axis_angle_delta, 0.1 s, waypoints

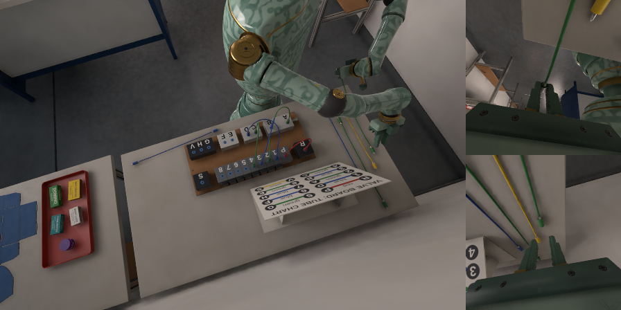R 624 -45 895, 39 -31 -87, 61 79 -1, 24. L 311 194 892, -48 35 -80, -60 -80 1, 12. Base. Camera 384 -665 1801, -25 22 -94, 80 60 -7

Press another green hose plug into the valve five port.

right position: -0.1 0.0 -0.4; rotation: 0.31 0.73 0.61 0.2
left position: 0.0 -0.1 0.0; rotation: 0.15 -0.69 0.71 0.5; gripper: 0.0
base: 0.0 0.0 0.1
